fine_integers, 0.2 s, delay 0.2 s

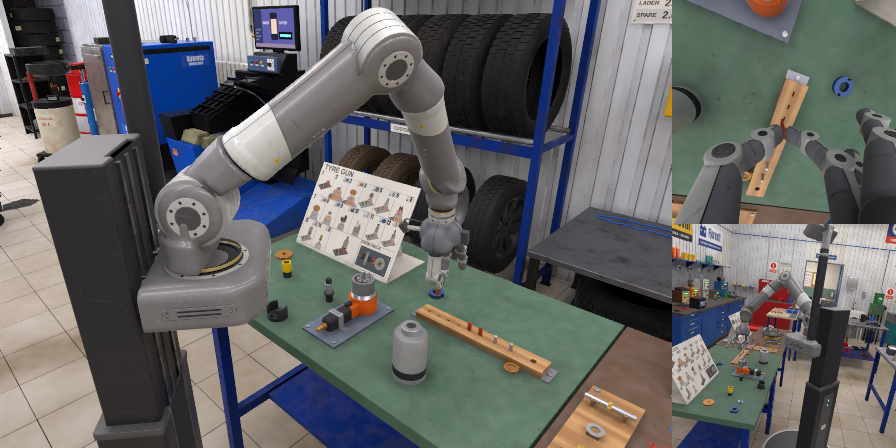R 565 221 138, 6 8 -99, 56 82 10, 0, tips 0 -11 176, 30 97 176, 0 9 178, -30 95 176. Base. Camera 229 -784 752, 8 91 -40, 100 -9 -2
56474,22081,13849,9207,29631,1488,0,0,-1144,17557,3034,9749,17559,0,935,17752,-3034,9468,17604,0,0,0

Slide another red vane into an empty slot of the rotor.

48774,26635,16015,3095,31064,1713,27,0,-159,17157,3034,9711,17578,0,-649,17054,-3034,9453,17609,31,0,1
